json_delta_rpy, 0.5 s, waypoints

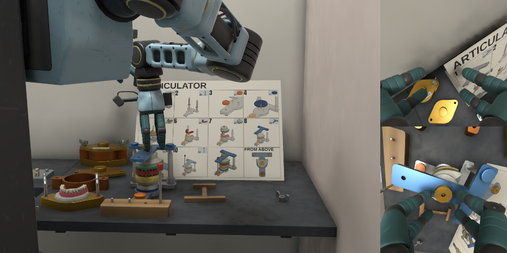R 379 101 135, 4 -3 -100, 63 78 0, 36, tips 19 -26 132, 19 26 131, -19 26 131, -19 -26 131. L 512 320 270, 60 12 -79, 5 -99 -11, 49, tips 18 33 116, 19 -33 116, -19 -32 116, -19 32 116. Base. Camera -428 -743 398, 73 65 -19, 66 -75 -1

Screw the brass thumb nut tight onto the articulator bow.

{"right": {"position": {"x": 0.4, "y": -0.4, "z": -0.3}, "grip": 0.08, "thumb": {"thumb_x": 0.0, "thumb_y": 10.0, "thumb_z": -0.1}, "index": {"index_x": 0.0, "index_y": -9.6, "index_z": 0.0}, "middle": {"middle_x": 0.0, "middle_y": -9.6, "middle_z": 0.0}, "ring": {"ring_x": 0.0, "ring_y": 8.6, "ring_z": 0.0}}, "left": {"position": {"x": 0.0, "y": 0.1, "z": 0.0}, "thumb": {"thumb_x": 0.0, "thumb_y": -0.7, "thumb_z": 0.3}, "index": {"index_x": 0.0, "index_y": -0.3, "index_z": 0.1}, "middle": {"middle_x": 0.0, "middle_y": 0.5, "middle_z": 0.4}, "ring": {"ring_x": 0.0, "ring_y": 0.0, "ring_z": 0.6}}, "base": {"forward": -0.2, "left": 0.0, "turn_left": 0.0}}
